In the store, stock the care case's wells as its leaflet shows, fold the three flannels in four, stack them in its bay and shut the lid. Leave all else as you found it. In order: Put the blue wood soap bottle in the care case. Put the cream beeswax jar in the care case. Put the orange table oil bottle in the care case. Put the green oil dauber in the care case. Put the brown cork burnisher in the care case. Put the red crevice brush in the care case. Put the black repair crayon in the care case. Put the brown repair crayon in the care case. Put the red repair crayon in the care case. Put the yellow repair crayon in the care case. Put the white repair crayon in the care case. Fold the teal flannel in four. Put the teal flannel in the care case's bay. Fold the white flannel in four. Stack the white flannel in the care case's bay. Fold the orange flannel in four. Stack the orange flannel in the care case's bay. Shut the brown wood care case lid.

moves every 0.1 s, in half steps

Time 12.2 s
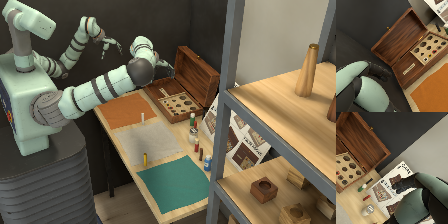C536 R494715608500600500585500552081t513490603i518589604m503590605e478656522 L432724678500600500415500448080t513510603i518411604m503411605e367738666

R499498499 L499496499
E490502
E466508
R497496497 E433515
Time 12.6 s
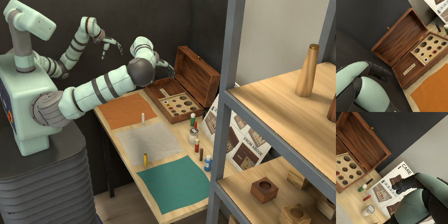C536 R494715608500600500585500552081t513490603i518589604m503590605e478656522 L432724678500600500415500448080t513510603i518411604m503411605e367738666

E402522
E381527
E376528
E388525
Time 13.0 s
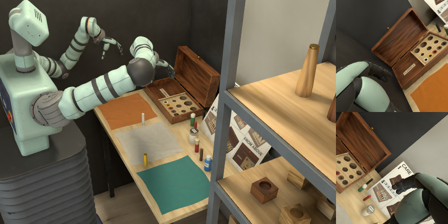C536 R494715608500600500585500552081t513490603i518589604m503590605e478656522 L432724678500600500415500448080t513510603i518411604m503411605e367738666

E416519
hold
hold
hold
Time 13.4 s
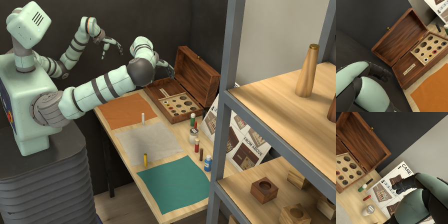C536 R494715608500600500585500552081t513490603i518589604m503590605e478656522 L432724678500600500415500448080t513510603i518411604m503411605e367738666

hold
hold
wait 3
R494502498504502504500
R482510501510504514500
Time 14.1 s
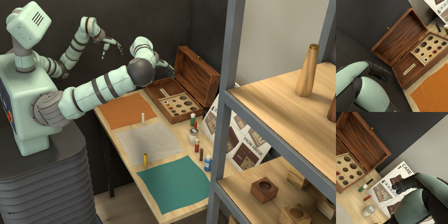C536 R494715608499600501585501552081t513490603i518589604m503590605e479657522 L432724678500600500415500448080t513510603i518411604m503411605e367738666

R468518505515508528500e508518494
R454524509521514543500e508518490
R440524512528522557500e513528482
R428518514534530571500e517540475
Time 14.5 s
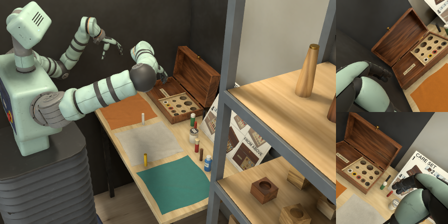C536 R483720611469593518587520544081t513490603i518589604m503590605e481661519 L432724678500600500415500448080t513510603i518411604m503411605e367738666

R419508515535538585500e517546473
R419492515537546599500e517554465
R429472516536556613500e515558460
R448452514532566627500e512558452
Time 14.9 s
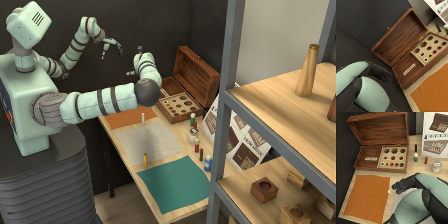C536 R465717617430544557566569528081t513490603i518589604m503590605e484672511 L432724678500600500415500448080t513510603i518411604m503411605e367738666

R472440507528572639500e510564448 L498498496e502502500
R504438498521576649500e506568444
R540444487517580659500e500568440
R573456474513582664500
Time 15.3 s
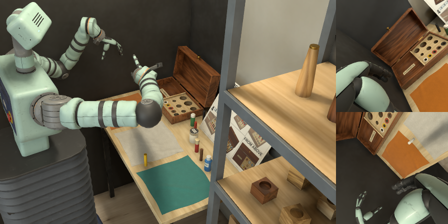C536 R467703618474468591480594527081t513490603i518589604m503590605e485684499 L432724678500600500415500448080t513510603i518411604m503411605e367738667

R591482457511580666500
R600516439509578666500
R599546423509578664500
R585572409509580658500
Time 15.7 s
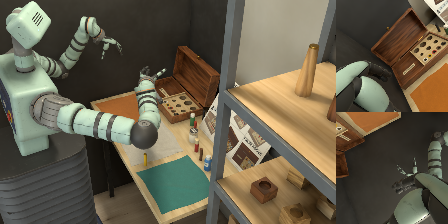C536 R492706606565491576427521565081t513490603i518589604m503590605e481695485 L432724678500600500415500448080t513510603i518411604m503411605e367738666

R565592400509580650500e472536439
R541602395508578636500e472524445
R515602392506578622500
R493598394502576610500
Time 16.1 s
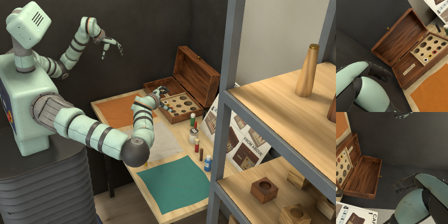C536 R502730582567566533490464593081t513490603i518589604m503590605e475700472 L432724678500600500415500448080t513510603i518411604m503411605e367738666

R479588399499572596500e475508461
R467574409493566580500e477510465
R461560419492556566500e479506473
R462546431492548554500e483498477
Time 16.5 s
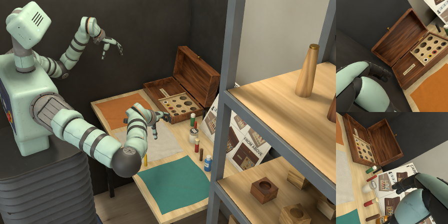C536 R494749561524597508554480582081t513490603i518589604m503590605e469702464 L432724678500600500415500448080t513510603i518411604m503411605e367738666

R466536443491540542500e489498484
R471524459491528528500e492500490
R481512475495518518500e496498496
R490502488498510508500e498500498
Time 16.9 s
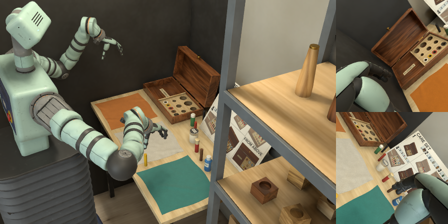C536 R488755551501600501574499567081t513490603i518589604m503590605e467701461 L432724678500600500415500448080t513510603i518411604m503411605e367738666

hold
hold
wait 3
R496496500
hold
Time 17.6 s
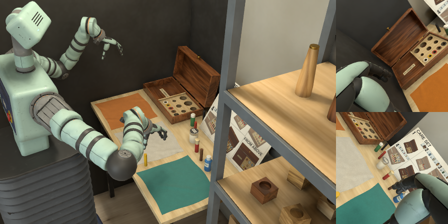C536 R487755550500600500575500566081t513490603i518589604m503590605e467701461 L432724678500600500415500448080t513510603i518411604m503411605e367738666

hold
hold
B502499496
B506494486
B512488472
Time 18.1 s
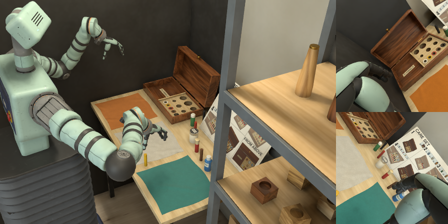C536 R488755548501600500576500565081t513490603i518589604m503590605e467701459 L435724677500600500414500449080t513510603i518411604m503411605e371738666

R504500496 B518481458
B523476445
B526472437
B528470432
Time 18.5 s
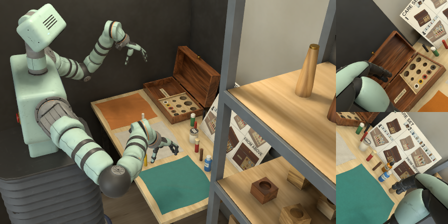C536 R500755525500600500585500552081t513490603i518589604m503590605e464701440 L468724660500600500407499463080t513510603i518411604m503411605e402738660

B528469430
B527469431
R493496498500500500500 B526471436
B523476445
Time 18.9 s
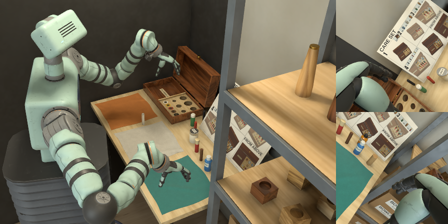C536 R508755492500600500594500533081t513490603i518589604m503590605e455701417 L505724631499600500401499483080t513510603i518411604m503411605e440738645

B518481456
B512487469
R494492507 B506493484
hold
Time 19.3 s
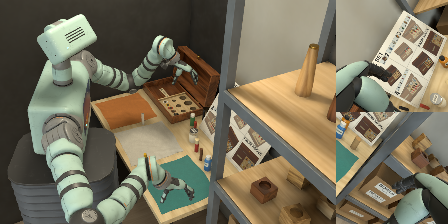C536 R510755476500600500597500524081t513490603i518589604m503590605e449701407 L520724614499600500400499493080t513510603i518411604m503411605e457738635

hold
hold
hold
hold
